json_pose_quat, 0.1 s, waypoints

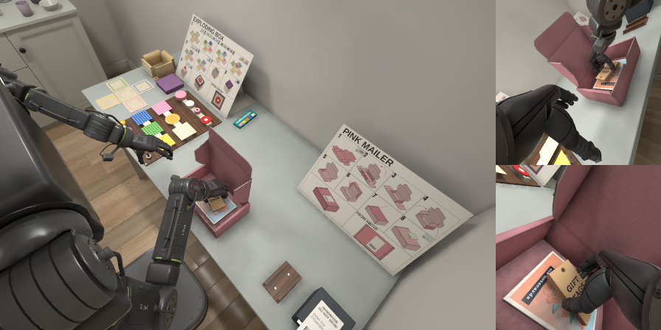R 412 -13 42, 0 1 -100, 100 0 0, 46, tips 13 9 104, 17 69 105, 4 66 105, -10 62 102, -23 64 92. L 323 187 127, 11 -7 -99, -84 52 -13, 81, tips 13 10 103, 18 -89 104, 4 -90 105, -10 -90 102, -23 -88 86. Base. Camera 186 -382 858, 41 39 -82, 74 -67 5
{"right": {"position": [0.412, -0.013, 0.042], "rotation": [0.001, -0.708, -0.706, -0.003], "gripper": 0.046, "thumb": [0.013, 0.009, 0.104], "index": [0.017, 0.069, 0.105], "middle": [0.004, 0.066, 0.105], "ring": [-0.010, 0.062, 0.102], "little": [-0.023, 0.064, 0.092]}, "left": {"position": [0.323, 0.187, 0.127], "rotation": [0.032, -0.484, 0.872, -0.060], "gripper": 0.081, "thumb": [0.013, 0.010, 0.103], "index": [0.018, -0.089, 0.104], "middle": [0.004, -0.090, 0.105], "ring": [-0.010, -0.090, 0.102], "little": [-0.023, -0.088, 0.086]}, "base": [0.000, 0.000, 0.000]}

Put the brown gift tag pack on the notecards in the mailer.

{"right": {"position": [0.412, -0.013, 0.041], "rotation": [0.000, -0.708, -0.706, -0.004], "gripper": 0.031, "thumb": [0.014, 0.028, 0.101], "index": [0.017, 0.058, 0.104], "middle": [0.003, 0.059, 0.104], "ring": [-0.010, 0.060, 0.101]}, "left": {"position": [0.323, 0.186, 0.127], "rotation": [0.033, -0.484, 0.872, -0.063], "thumb": [0.012, 0.010, 0.104], "index": [0.018, -0.090, 0.104], "middle": [0.003, -0.090, 0.106], "ring": [-0.010, -0.089, 0.102], "little": [-0.023, -0.087, 0.086]}}
